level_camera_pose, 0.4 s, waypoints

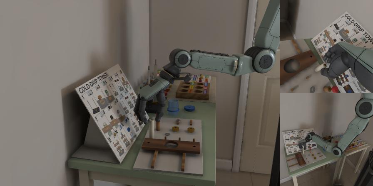R 40 430 1021, 0 100 0, -96 0 -27, 32, tips 19 30 149, 31 82 150, 8 82 150, -13 49 79. Base. Camera 529, 0 30 95, 100 1 0
R510607505500600500404500473032t500500500i500500500m500500500r500500500 B500500500

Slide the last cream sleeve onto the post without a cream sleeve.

R510610505500600500404500473032
